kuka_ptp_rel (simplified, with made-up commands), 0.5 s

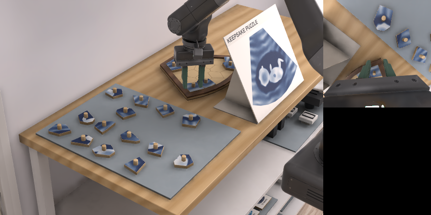R joints -2 49 85 -1 46 43, 580 -47 65, 0 -1 -100, 65 76 -1, 36. Torso joints 456. Base. Camera -273 1090 874, 55 -64 -53, -76 -65 1

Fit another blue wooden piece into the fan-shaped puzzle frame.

PTP_REL {A1 -10.29, A2 -3.52, A3 10.85, A4 0.52, A5 -7.44, A6 1.09}
